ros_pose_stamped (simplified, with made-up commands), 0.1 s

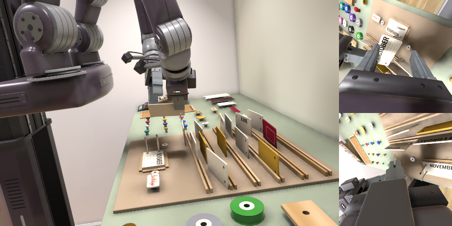R 344 -127 142, 5 63 -77, -15 -76 -63, 2. L 283 -62 155, -8 -63 -77, -21 77 -61, 70. Base. Camera 275 -832 292, 5 97 -23, 99 -9 -12
right_pose: {position: {x: 0.3443, y: -0.1275, z: 0.1419}, orientation: {x: -0.938, y: 0.079, z: 0.004, w: 0.337}}
right_gripper: {position: 0.0024}
left_pose: {position: {x: 0.2826, y: -0.0621, z: 0.1548}, orientation: {x: 0.084, y: -0.937, z: 0.330, w: 0.075}}
left_gripper: {position: 0.0702}
base: {forward: 0.0000, left: 0.0000, turn_left: 0.000}

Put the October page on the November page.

right_pose: {position: {x: 0.3362, y: -0.1083, z: 0.1424}, orientation: {x: -0.930, y: 0.032, z: -0.003, w: 0.367}}
right_gripper: {position: 0.0004}
left_pose: {position: {x: 0.2864, y: -0.0582, z: 0.1531}, orientation: {x: 0.026, y: -0.930, z: 0.366, w: 0.033}}
base: {forward: -0.0001, left: 0.0001, turn_left: 0.000}
